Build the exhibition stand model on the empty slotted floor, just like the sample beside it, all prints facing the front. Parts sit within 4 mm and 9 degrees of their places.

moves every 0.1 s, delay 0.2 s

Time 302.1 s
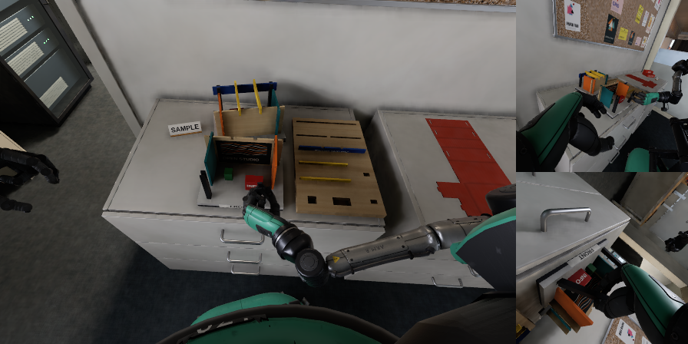C556 R507624318507516598403524504007t515536625i524557625m507558626r490543556l478542551e603572280 L403594298573564475455517413045t515483625i524423625m506423626r490459566l479461560e396583220 E486550

R505500503496501507500
R506500504496501506500
R505500504496501506500
R505499504497501506500
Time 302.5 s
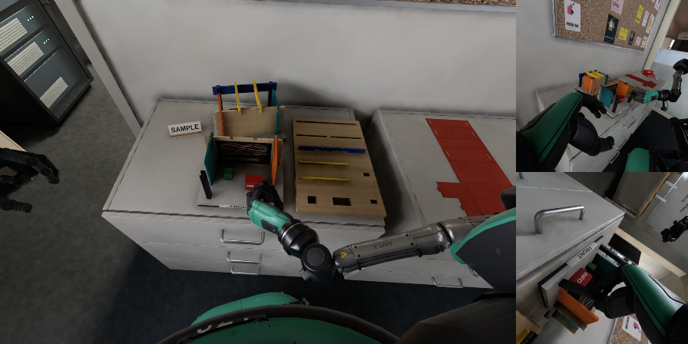C556 R510625320507522597401515504007t515536625i524557625m505558626r490543556l478542551e605570279 L403594298573564475455517413045t515483625i524423625m506423626r490459566l479461560e396583220 E486550

R505500503497500506500
R505500503497500506500
R506501503496500505500
R506501504496500505500
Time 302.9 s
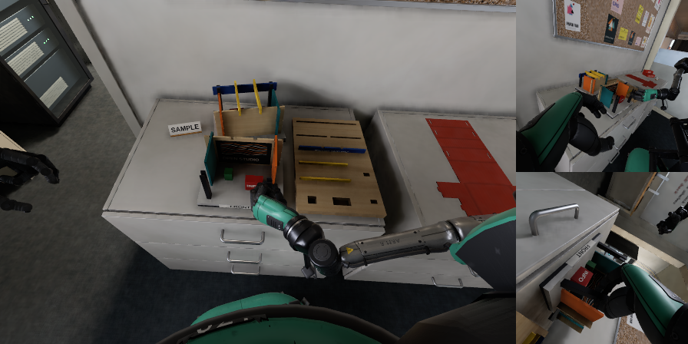C556 R512625321506527596400507504007t515536625i524558625m505558626r490543556l478542551e608568278 L403594298573564475455517413045t515483625i524423625m506423626r490459566l479461560e396583220 E486550

R505501504497500505500
R505501504497501506500
hold
R502500501499500502500
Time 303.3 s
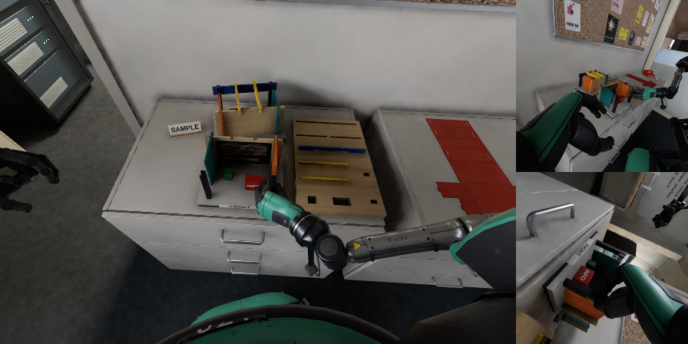C556 R514626322504532595400500504007t515536625i524558626m505558626r490543556l478542551e610565277 L403594298573564475455517413045t515483625i524423625m506423626r490459566l479461560e396583220 E486550

hold
hold
hold
R500500500t502511496i499495498m500494497
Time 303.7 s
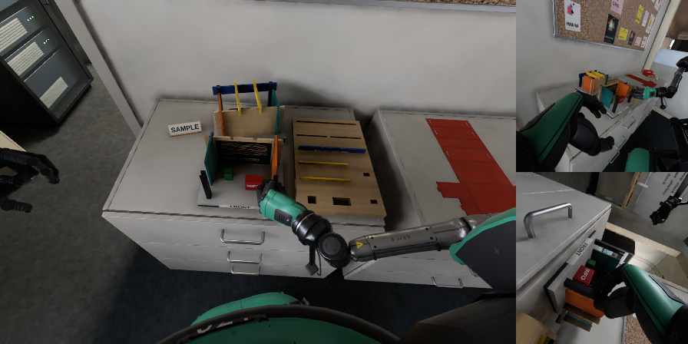C556 R514626323503533594400498504007t515536625i524558626m505558626r490543556l478542551e610565277 L403594298573564475455517413045t515483625i524423625m506423626r490459566l479461560e396583220 E486550

R500501500t500503499i500499499m500499499
Rt500499500i500501500m500501500
Rt500499500i500502500m500502500
Rt500498500i500502500m500502500
Rt500498500i500502500m500502500
Rt500494500i500506500m500506500r500499502l500499501
Rt500490499i500511500m500511499r500497503l500500503
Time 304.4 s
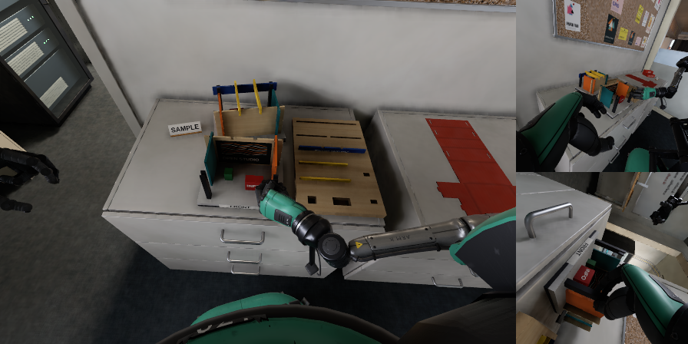C556 R514626323503533594400499504013t515533625i524560625m505560626r490543556l478542551e610565277 L403594298573564475455517413045t515483625i524423625m506423626r490459566l479461560e396583220 E486550

Rt500486499i500515500m501514499r500499505l500499504
Ri500510500r500499503
Rr499501505l501498505
Rr500499505l501498503
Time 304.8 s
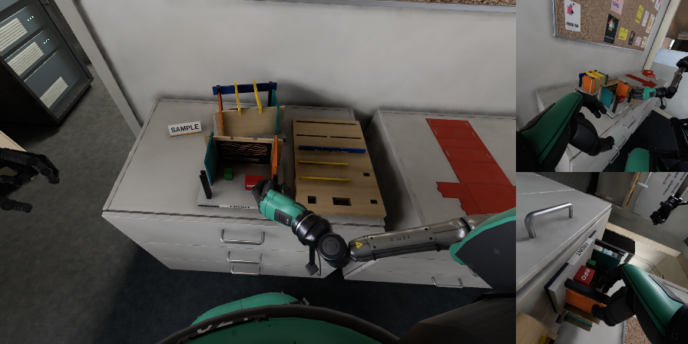C556 R514626323503533594400499504039t514520624i524575625m506574625r490541560l478541555e610565277 L403594298573564475455517413045t515483625i524423625m506423626r490459566l479461560e396583220 E486550

R500499499t501503500r500499505l501499504
R500497497t501508500i500497500m500497500r500499502l501500501
R499494493t500502500i500498500m500498500r500500501l500500501
R499491489i500499500m500499500e502496501
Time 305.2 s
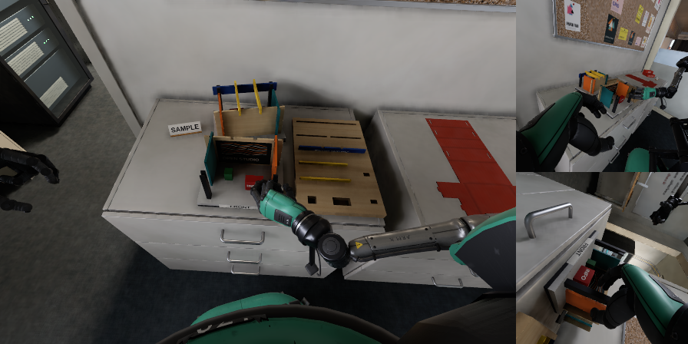C556 R514626322503533594400498504039t515521624i524575625m506575625r490540566l479539559e610565277 L403594298573564475455517413045t515483625i524423625m506423626r490459566l479461560e396583220 E486550

R499484485499502502500t500505499i500496499m500497499r500500499
R499473484496506504500t500501500i500498500m500498500r500500501
R501466489493510507500t500502500r500500501
R505462501492512510500t501507499i500496499m500496499r500500498l501501498
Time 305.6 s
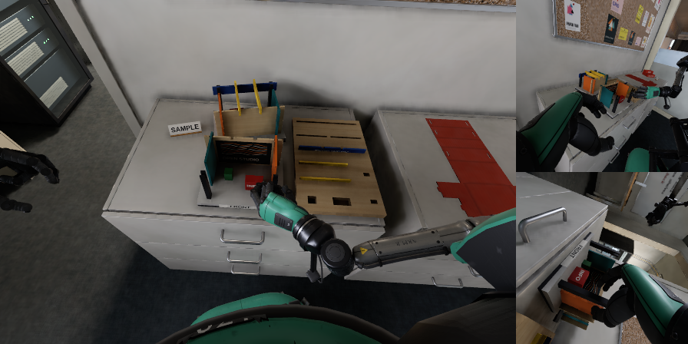C556 R514621318504534594400497506033t515524624i524572625m506572625r490540565l478539559e611564277 L403594298573564475455517413045t515483625i524423625m506423626r490459566l479461560e396583220 E486550

R511466514492514511500t500500501i500499500m500499500r500500499l501500500
R515474524491514512500t500505499i500497499m500497499r500500499l501500499
R518484529491514512500t499495501i500502501m500501501r500500501l500500502
R519491531491515512500r500500501l500500501
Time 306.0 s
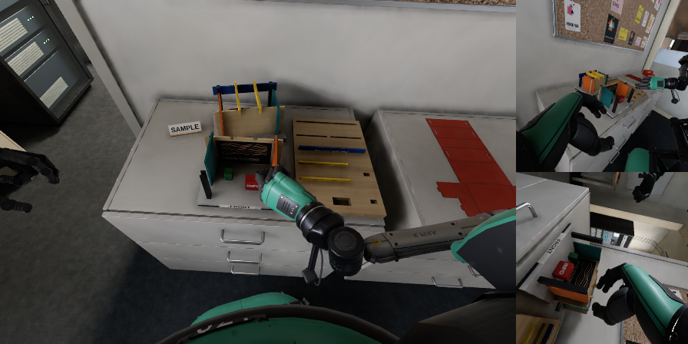C556 R518607321516548586405484526028t515526624i524569625m506570625r490540565l479539558e615558276 L403594298573564475455517413045t515483625i524423625m506423626r490459566l479461560e396583220 E486550

R519497530491515511500t500496501
R519500529491514511500
R519502529491514511500
R519503528491514512500
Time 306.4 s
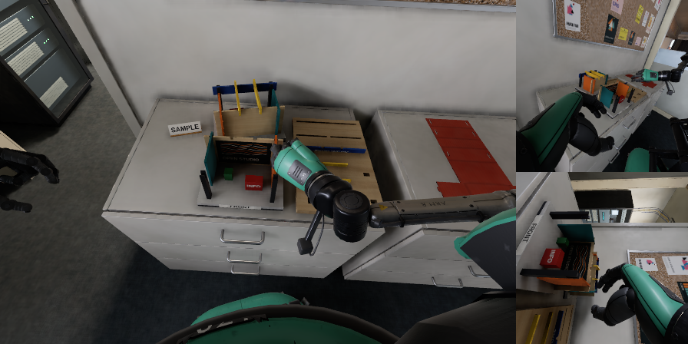C556 R526606332523562575415475547032t515523624i524571626m506570625r490540566l479539559e616554276 L403594298573564475455517413045t515483625i524423625m506423626r490459566l479461560e396583220 E486550

R519505527491515512500
R520506526491515511500
R519508526491514511500
R520508526491514512500
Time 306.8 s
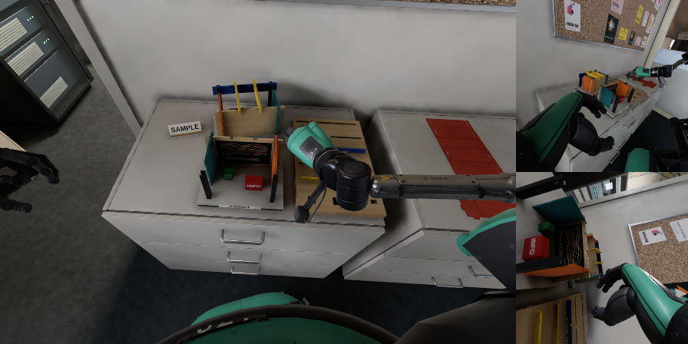C556 R533608343526575561431470566032t515523625i524571626m506570625r490540566l479539559e617551276 L403594298573564475455517413045t515483625i524423625m506423626r490459566l479461560e396583220 E486550

R520509525491514512500
R521510525491514511500
R521511524491514511500e498496505
R522512524491514511500
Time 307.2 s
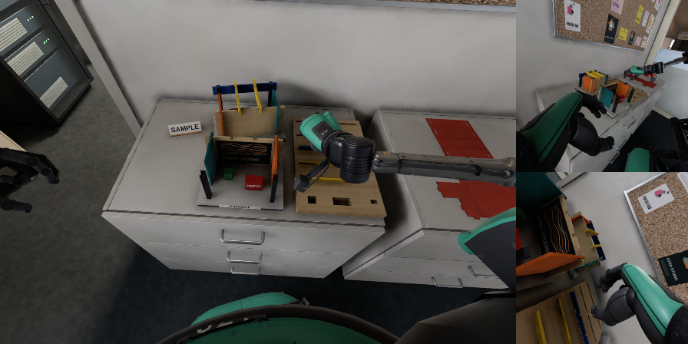C556 R541613353524586546451470582032t515523625i524571626m506570625r490540566l479539559e617551277 L403594298573564475455517413045t515483625i524423625m506423626r490459566l479461560e396583220 E486550

R523513524491514512500
R523515523491514512500
R525516523491514512500
R526518523491514511500
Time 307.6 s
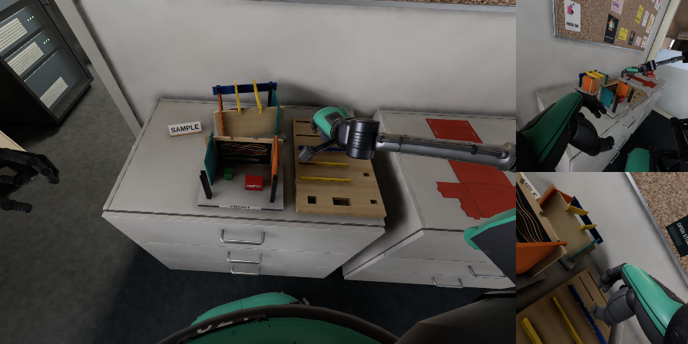C556 R550619362517594530472475593032t515523625i524571626m506570625r490540566l479539559e616550278 L403594298573564475455517413045t515483625i524423625m506423626r490459566l479461560e396583220 E486550

R528520522491515511500
R528524520491515511500
R524526516492512510500
R516526509495509507500
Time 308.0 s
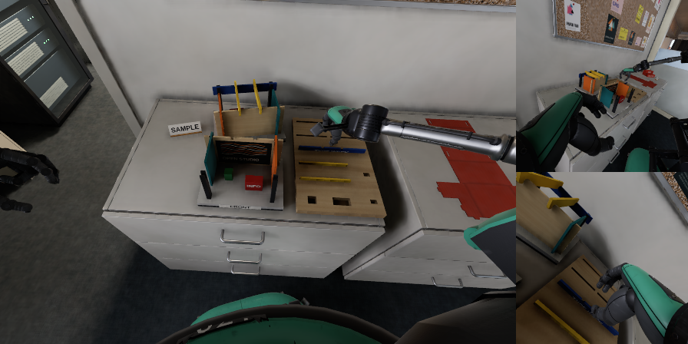C556 R559626369508598517492484598032t515523625i524571626m506570625r490540566l479539559e615551280 L403594298573564475455517413045t515483625i524423625m506423626r490459566l479461560e396583220 E486550

R507519503497505504500
R502510500
hold
hold
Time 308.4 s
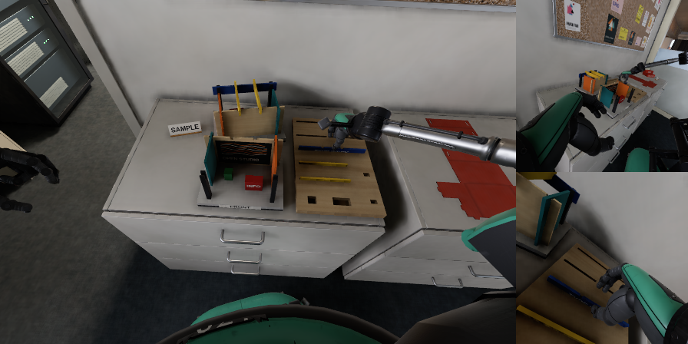C556 R564635372500600509504491600032t515523625i524571626m506570625r490540566l479539559e612554281 L403594298573564475455517413045t515483625i524423625m506423626r490459566l479461560e396583220 E486550

hold
R502504499t500506500i500494500m500495500
R504510499499500500500
R504514498t500506500i500494500m500495500
R502515499t500505500i500494500m500495500
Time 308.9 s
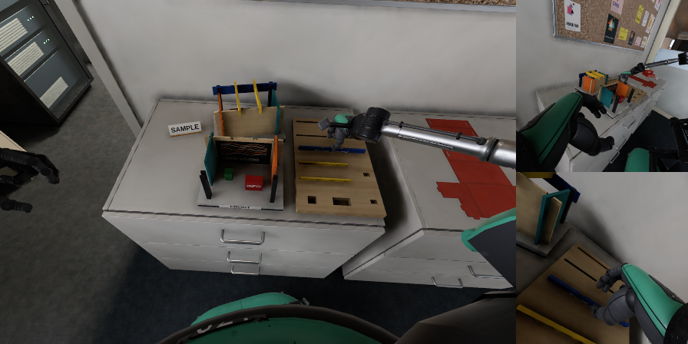C556 R565637372500600509504491600027t515526625i524568626m506568625r490540566l479539559e612555282 L403594298573564475455517413045t515483625i524423625m506423626r490459566l479461560e396583220 E486550

R501514500t500504500i500494500m500495500
R500512500t500505500i500494500m500495500
R500507500t500505500i500494500m500495500
Rt500505500i500494500m500495500
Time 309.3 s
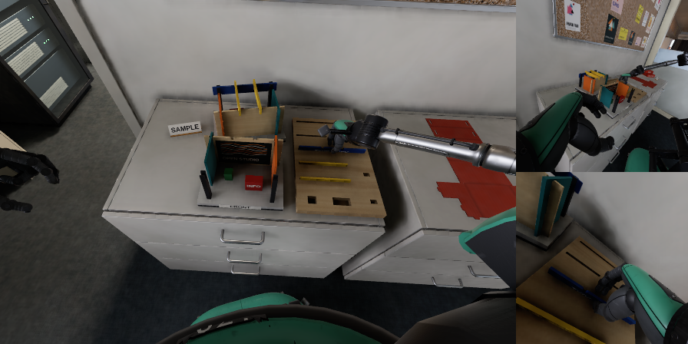C556 R565642372500600508504492600014t515532625i524561626m506562625r490540566l479539559e611558282 L403594298573564475455517413045t515483625i524423625m506423626r490459566l479461560e396583220 E486550

Rt500506500i500494500m500495500
Rt500506500i500494500m500495500
Rt501507499m500495500
Ri499497499m500499499
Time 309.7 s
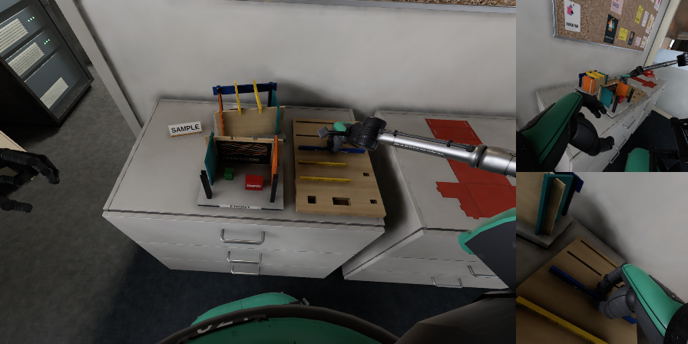C556 R565642372500600508504492600005t514534625i524554626m506556626r490540566l479539559e611558283 L403594299573564475455517413045t515483625i524423625m506423626r490459566l479461560e397583221 E486550

Rt501512496i498495498m500498498r500500499l500500499
Rt502516494i498492497m500496497r500500497l500500497
Rt502517494i498491496m499494497l501500497
Rr500500497
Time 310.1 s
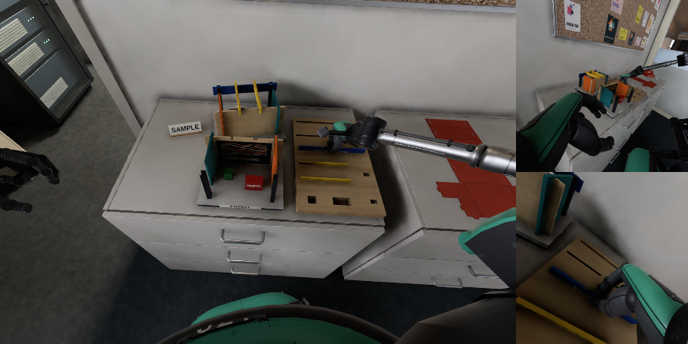C556 R565642372500600508504492600002t514536625i524553626m506554625r490540565l479539559e611558283 L403594298573564475455517413045t515483625i524423625m506423626r490459566l479461560e397583221 E486550

R501505500r500500497l501501498
Rl501500498
Rr500500497l500500498
R501501500r500500497l500500498
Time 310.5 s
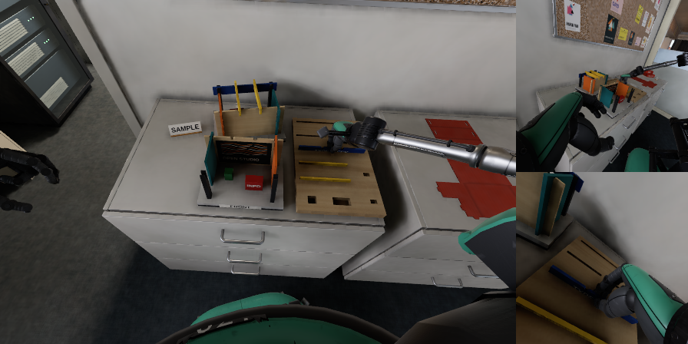C556 R565643372500600508504492600001t515537625i524553626m506553625r490540562l479540556e611558282 L403594298573564475455517413045t515483625i524423625m506423626r490459566l479461560e397583221 E486550

R501494500
R501482501r500501498l500501498
R500469501
R498458499500500500500e510479497
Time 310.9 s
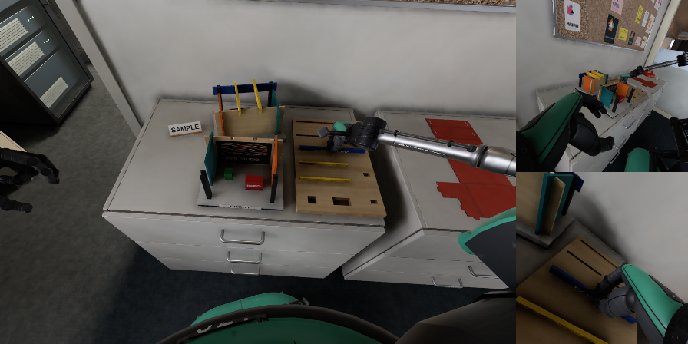C556 R566641372500600508504492600001t515537625i524553626m506554625r490540559l479540553e612556282 L403594299573564475455517413045t515483625i524423625m506423626r490459566l479461560e396583220 E486550

R496449497r499501499l500501499
R492444494
R486444491
R478448486r500501499l500501499
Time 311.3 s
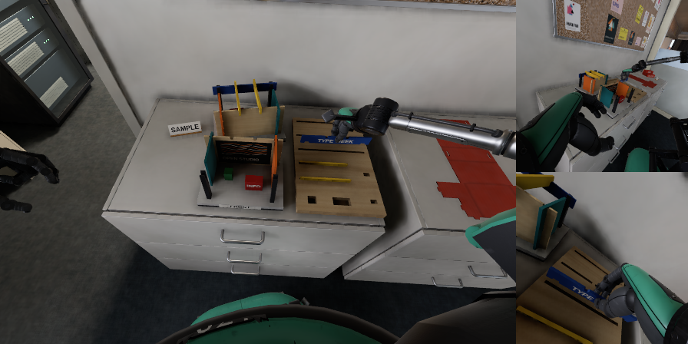C556 R565624371500600508504492600001t514537625i524553626m506554625r490541557l478541552e616548279 L403594298573564475455517413045t515483625i524423625m506423626r490459566l479461560e396583220 E486550

R469454481
R461464476
R456473474499500500500
R452481472
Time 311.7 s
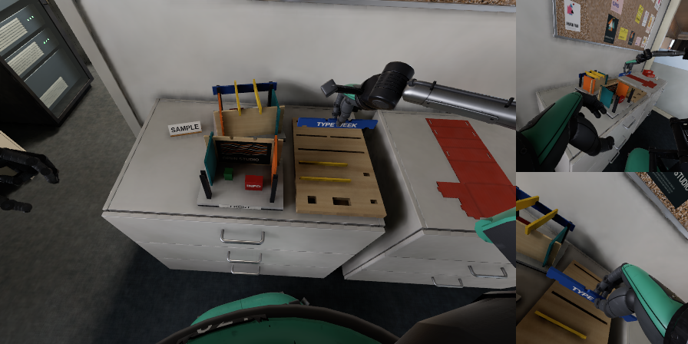C556 R555604365500600509505491600001t514537625i524553626m506554625r490542556l478542551e617544279 L403594298573564475455517413045t515483625i524423625m506423626r490459566l479461560e396583220 E486550

R450487470e483510520
R449493469e480512522
R449497469e475515524
R449501469499499500500e470519525
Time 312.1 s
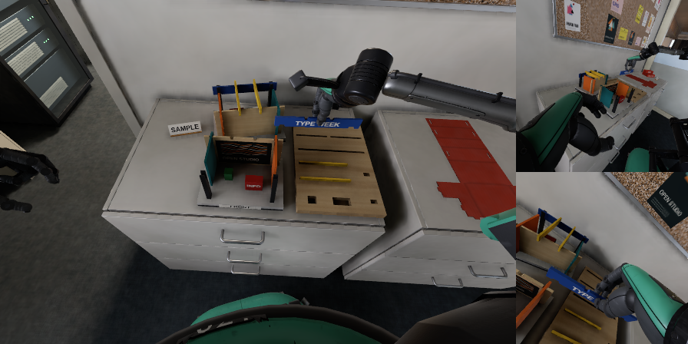C556 R536597353500600508505492600001t514537625i524553626m506554625r490542556l478542551e611548286 L403594298573564475455517413045t515483625i524423625m506423626r490459566l479461560e396583220 E486550

R449502470e466521525
R450504470e461521525
R450506469e457521523
R450508469t502515495i497490496r500501499e454521520
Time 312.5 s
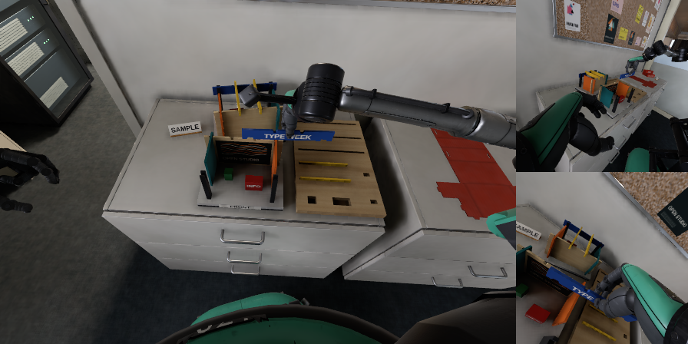C556 R516597341500600508504492600001t514537625i524553626m506554625r490542556l478542551e598556296 L403594298573564475455517413045t515483625i524423625m506423626r490459566l479461560e396583220 E486550

R450510470e451520516
R459514475e458517510
R474519484 L500500500
R488517492
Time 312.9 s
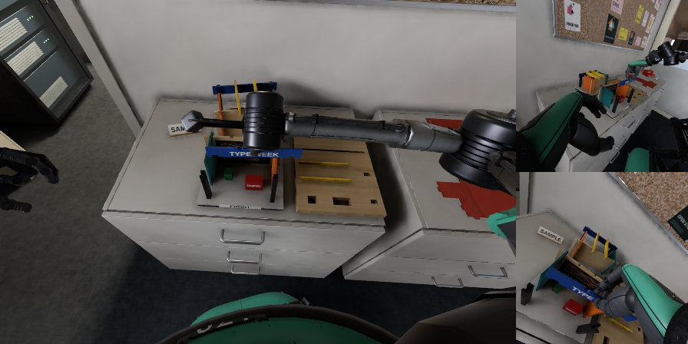C556 R499599330500600508504492600001t514537625i524552626m506554625r490543556l478542551e584562302 L403593298573564475455517413045t515483625i524423625m506423626r490459566l479461560e396583220 E486550

R496509498
hold
R500500500
hold
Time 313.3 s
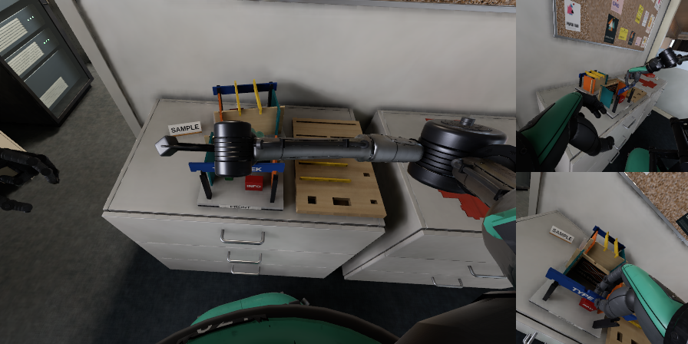C556 R491606326500600508504492600001t514537625i524552626m506554625r490543555l478542551e576566302 L403594298573564475455517413045t515483625i524423625m506423626r490459566l479461560e397583220 E486550

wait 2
R501502500500502499500
R502504499501504499500
R501505499501505499500
R501505498501505499500
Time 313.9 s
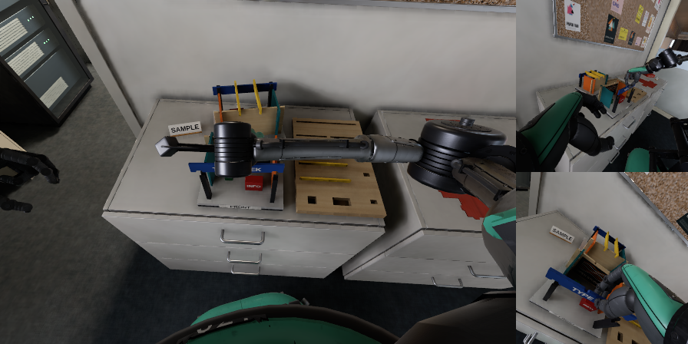C556 R491606326501600508506492600001t514537625i524552626m506554625r490543555l478542551e576567302 L403594298573564475455517413045t515483625i524423625m506423626r490459566l479461560e396583220 E486550

R500503499501503499500
hold
hold
hold
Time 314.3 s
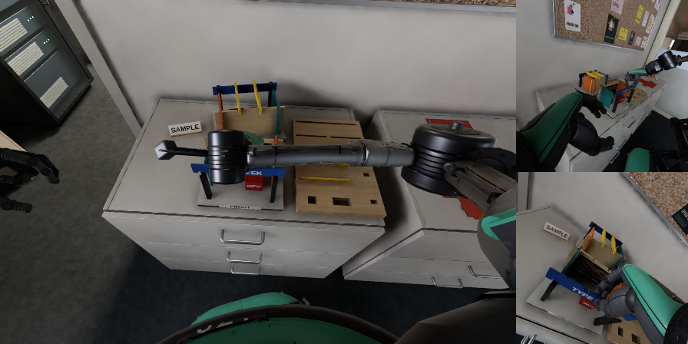C556 R492608325502600509511491599001t514537625i524552626m506554625r490543555l478542551e574568302 L403594298573564475455517413045t515483625i524423625m506423626r490459566l479461560e396583220 E486550

R501501500
R501503500500501500500
R501504500
R500505499
R500506499
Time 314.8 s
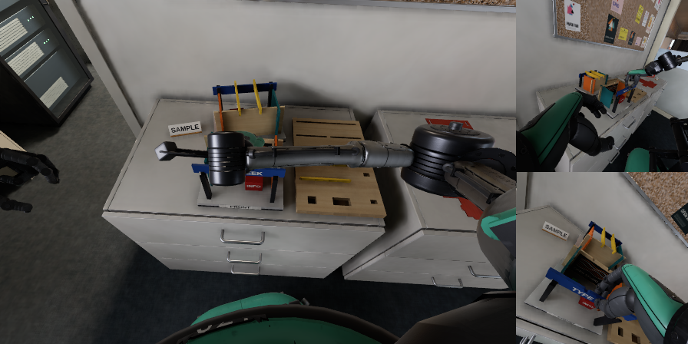C556 R492609325502600509512490599001t514537625i524552626m506554625r490543555l478542551e574568302 L403594298573564475455517413045t515483625i524423625m506423626r490459566l479461560e396583220 E486550

R500506500
R500506500
R500506500
R500506500
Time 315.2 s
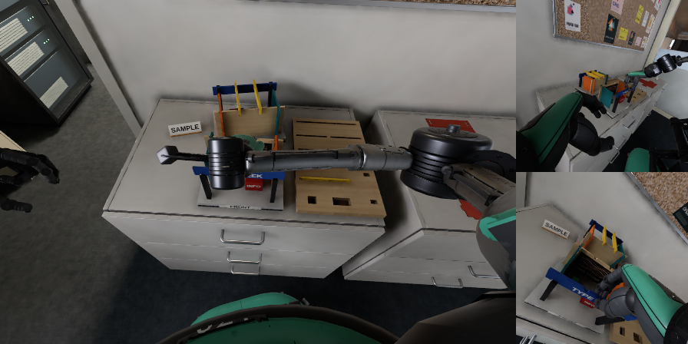C556 R492611325502600509512490599001t514537625i524552626m506554625r490543555l478542551e574569301 L403594298573564475455517413045t515483625i524423625m506423626r490459566l479461560e396583220 E486550

R500505500
R500506500
R500506500
R500506500
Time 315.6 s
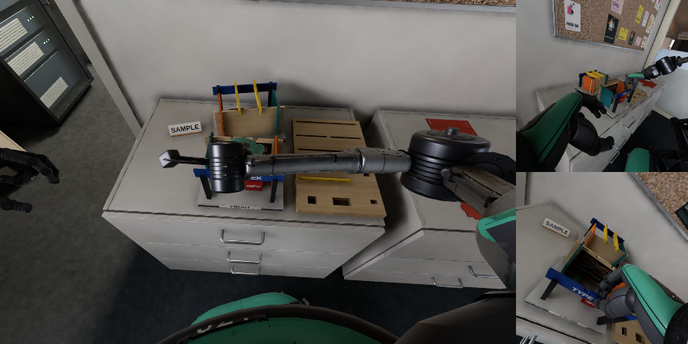C556 R492614325502600509512490599001t514537625i524552626m506554625r490543555l478542551e574570301 L403594298573564475455517413045t515483625i524423625m506423626r490459566l479461560e396583220 E486550

R500506500
R500506499
R500504499m500495498
hold
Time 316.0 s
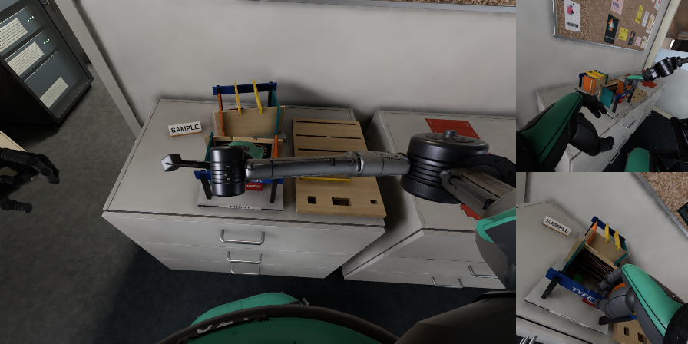C556 R492616325502600509512490599001t514537625i524552626m506554625r490543555l478542551e574571300 L403594298573564475455517413045t515483625i524423625m506423626r490459566l479461560e396583220 E486550

hold
R500500500t502514496m500495498
R500501500t501506498i499496498m500498499
Rt500499500i500501500m499500500
Rm500501500
Rt500499500i500502500m500502500
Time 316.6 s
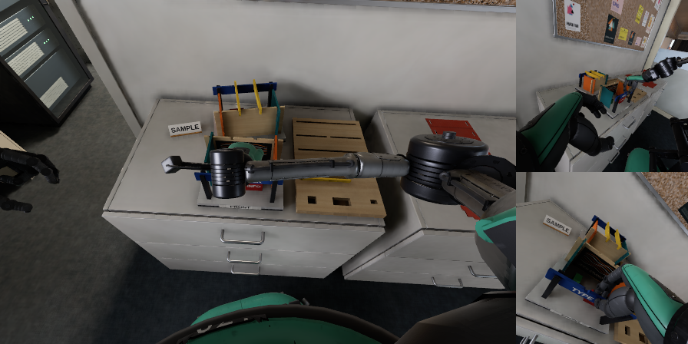C556 R492617325502600509512490599002t514536625i524552625m506554625r490543555l478542551e574571300 L403594298573564475455517413045t515483625i524423625m506423626r490459566l479461560e396583220 E486550

Rt500498500i500502500m500503500
Rt500496500i500504500m500504500
Rt501492500i500511500m500509500r500498504l500498503
Rt501488500i500516500m500514500r500499503l500499503
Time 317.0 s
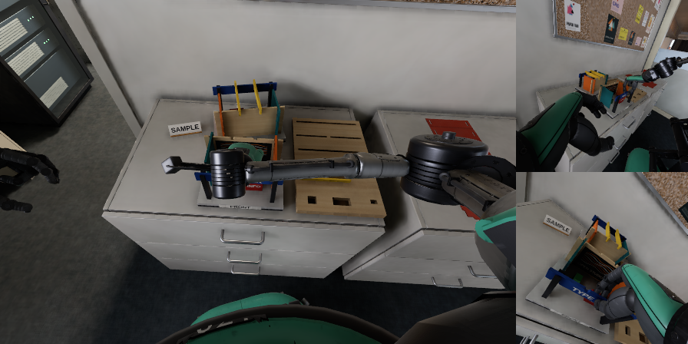C556 R492617325502600509512490599007t514534625i524555626m506557625r490543555l478542551e574572300 L403594298573564475455517413045t515483625i524423625m506423626r490459566l479461560e396583220 E486550

Ri500514500m500513500r500498507l501498506
Rr500499504l501499503
Rl501498504
Rr500500502
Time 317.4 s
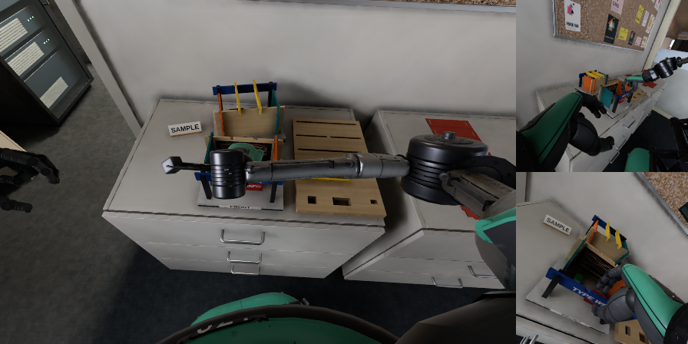C556 R492617325502600509512490599033t514523625i524571626m506571625r490541561l478540555e574572300 L403594298573564475455517413045t515483625i524423625m506423626r490459566l479461560e396583220 E486550

Rr500500502l500499502
R501498500t501507500i500494500m501495500r500500503l500500502
R501496500
R500491500i500494500m500495500e500495504
R500486500t500503499m500499499e499493505
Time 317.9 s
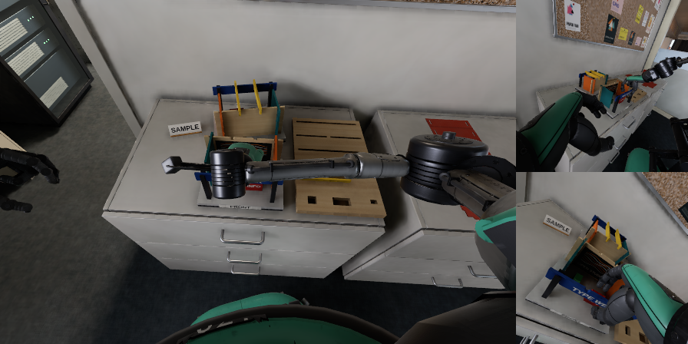C556 R492617325502600509512490599030t515525625i524569626m506570625r490540565l479539559e574571300 L403594298573564475455517413045t515483625i524423625m506423626r490459566l479461560e396583220 E486550

R502475501t500500499m500497500e502490506
R507461502500499500500m500498500e506486506
R520463504t500499500e520484502
R538479509499499500500e540484493
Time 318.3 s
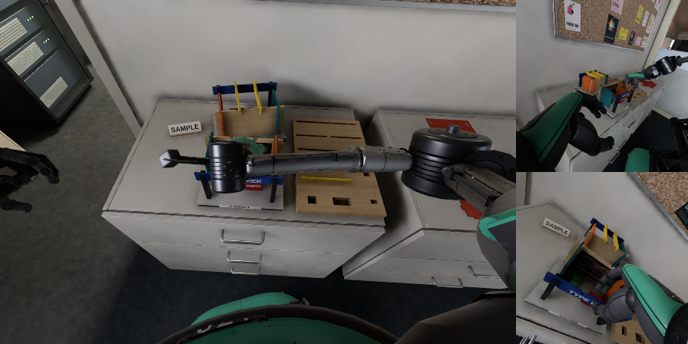C556 R492609326502600509512490599022t515529624i524565626m506567625r490540566l479539559e575567302 L403594298573564475455517413045t515483625i524423625m506423626r490459566l479461560e396583220 E486550

R551501513498499500500e554485482
R555516514498498501500e557485474
R553524513e553484470
R551528513499499500500
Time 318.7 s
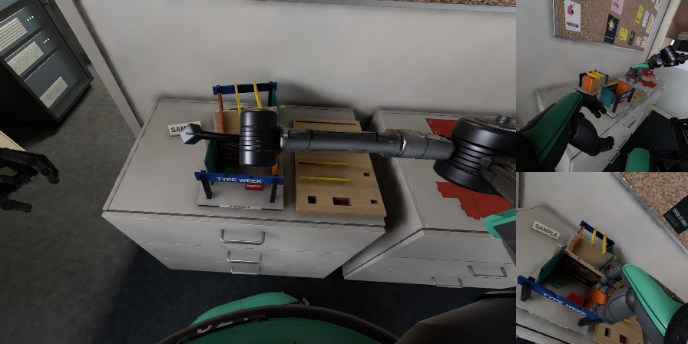C556 R508603330502600508510492599022t515528624i524565626m506566625r490540566l479539559e594561297 L403594298573564475455517413045t515483625i524423625m506423626r490459566l479461560e397583220 E486550

R550528513499499500500
R550530513499498501500
R550531513499498501500
R550532513
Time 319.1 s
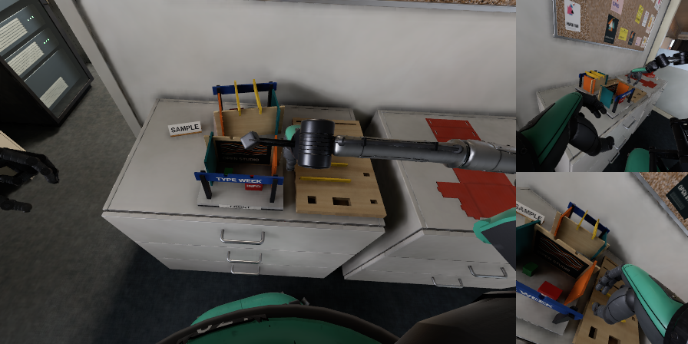C556 R528614335501600506508494600022t515528624i524565626m506566625r490540566l479539559e610554284 L403594298573564475455517413045t515483625i524423625m506423626r490459566l479461560e396583220 E486550

R548533512499499500500
R546534512
R537533510499499501500
R523530506
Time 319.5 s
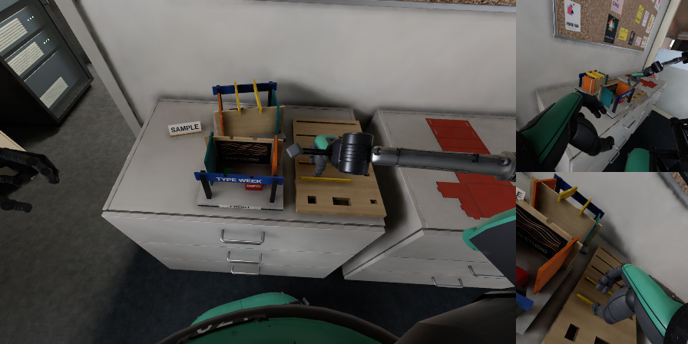C556 R547628340500600505505495600022t515528624i524565626m506566625r490540566l479539559e618549275 L403594298573564475455517413045t515483625i524423625m506423626r490459566l479461560e396583220 E486550

R510522502
R502511500
hold
hold
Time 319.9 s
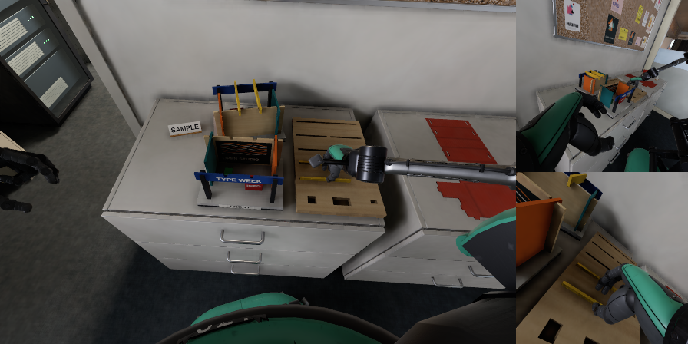C556 R556639342499600504505496600022t515528624i524565626m506566625r490540566l479539559e618550274 L403594298573564475455517413045t515483625i524423625m506423626r490459566l479461560e396583220 E486550

hold
R500501500
R500503500
R500505500500499499500
R500506500
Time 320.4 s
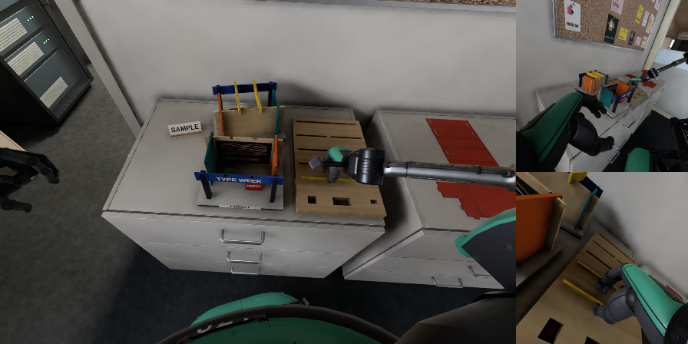C556 R556639342499600504505496600022t515528624i524565626m506566625r490540566l479539559e618550274 L403594298573564475455517413045t515483625i524423625m506423626r490459566l479461560e396583220 E486550

R500507500
R500506500
R500506499
R500505500
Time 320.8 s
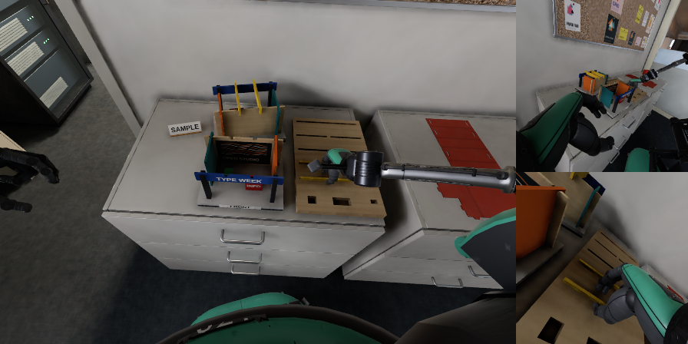C556 R556642342500600504504496600022t515528624i524565626m506566625r490540566l479539559e618551275 L403594298573564475455517413045t515483625i524423625m506423626r490459566l479461560e396583220 E486550

R500500500
hold
hold
hold
